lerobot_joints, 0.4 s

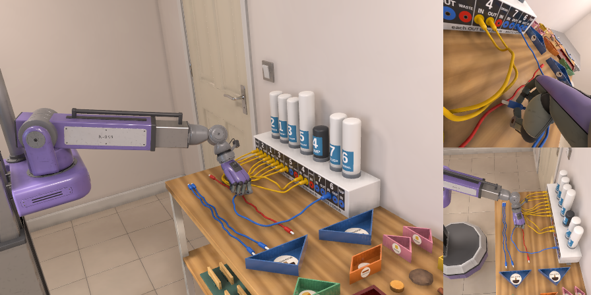R joints 16 78 91 -28 -67 63, 613 -234 25, -11 12 -99, 29 -94 -15, 0, tips 15 37 105, 20 57 103, 7 32 70, -8 28 65, -17 31 56. Torso joints 707. Base. Camera 30 -1441 767, 38 85 -38, 89 -44 -11
{"j1.pos": 16.4, "j2.pos": 78.3, "j3.pos": 91.3, "j4.pos": -27.7, "j5.pos": -66.7, "j6.pos": 63.3, "grip.pos": 0, "thumb_x.pos": 14.9, "thumb_y.pos": 36.7, "thumb_z.pos": 105.3, "index_x.pos": 19.5, "index_y.pos": 56.9, "index_z.pos": 102.8, "middle_x.pos": 6.9, "middle_y.pos": 32.3, "middle_z.pos": 70.1, "ring_x.pos": -8.0, "ring_y.pos": 28.4, "ring_z.pos": 64.5, "little_x.pos": -17.1, "little_y.pos": 31.0, "little_z.pos": 56.5, "t1.pos": 706.8, "forward.pos": 0.0, "left.pos": 0.0, "turn_left.pos": 0.0}

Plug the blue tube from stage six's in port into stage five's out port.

{"j1.pos": 17.3, "j2.pos": 77.5, "j3.pos": 65.4, "j4.pos": -29.3, "j5.pos": -65.9, "j6.pos": 57.0, "grip.pos": 0, "thumb_x.pos": 21.9, "thumb_y.pos": 64.5, "thumb_z.pos": 81.2, "index_x.pos": 25.1, "index_y.pos": 34.0, "index_z.pos": 82.0, "middle_x.pos": 6.8, "middle_y.pos": 31.9, "middle_z.pos": 70.3, "ring_x.pos": -8.1, "ring_y.pos": 28.5, "ring_z.pos": 63.1, "little_x.pos": -16.6, "little_y.pos": 31.1, "little_z.pos": 57.1, "t1.pos": 706.8, "forward.pos": 0.1, "left.pos": -0.2, "turn_left.pos": 0.0}
